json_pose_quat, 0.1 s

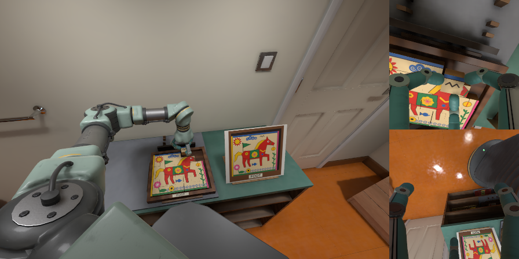R 266 -383 1098, 0 0 -100, 0 100 0, 142, tips 0 -82 147, 71 41 147, -71 41 147. L 475 336 840, 0 0 -100, 100 -8 0, 37, tips 0 27 133, 22 -13 132, -23 -13 133. Base. Camera 96 43 1418, 63 39 -68, 52 -85 0
{"right": {"position": [0.266, -0.383, 1.098], "rotation": [0.001, -0.002, -1.000, 0.000], "gripper": 0.142, "thumb": [0.000, -0.082, 0.147], "index": [0.071, 0.041, 0.147], "middle": [-0.071, 0.041, 0.147]}, "left": {"position": [0.475, 0.336, 0.840], "rotation": [0.001, -0.735, -0.678, 0.000], "gripper": 0.037, "thumb": [0.000, 0.027, 0.133], "index": [0.022, -0.013, 0.132], "middle": [-0.023, -0.013, 0.133]}, "base": [0.000, 0.000, 0.000]}

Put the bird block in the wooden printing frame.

{"left": {"position": [0.474, 0.337, 0.827], "rotation": [0.001, -0.734, -0.679, 0.000], "gripper": 0.022, "thumb": [0.000, 0.022, 0.131], "index": [0.019, -0.010, 0.130], "middle": [-0.018, -0.009, 0.130]}}
